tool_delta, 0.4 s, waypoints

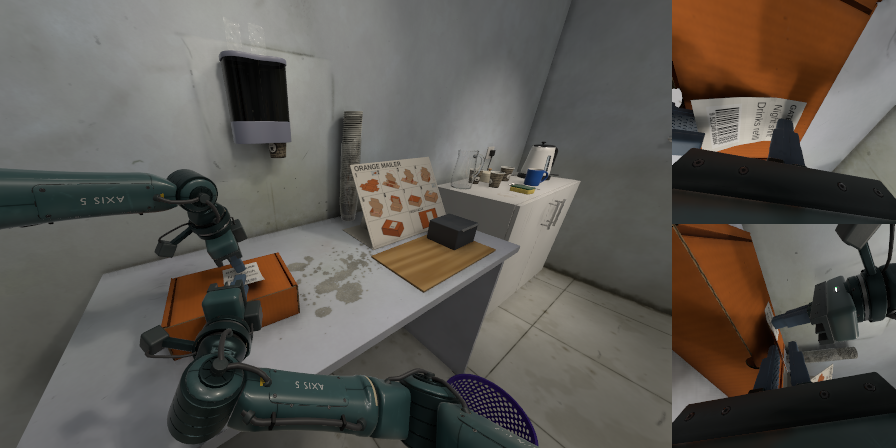R -184 283 349, -22 9 97, -4 -100 8, 14. L -223 296 432, 9 94 32, -51 -24 83, 0. Base. Head -10 24. Camera 389, 0 40 92, 100 0 0

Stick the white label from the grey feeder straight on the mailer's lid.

R478503475501511499500 L499500495501500500501 B500500500
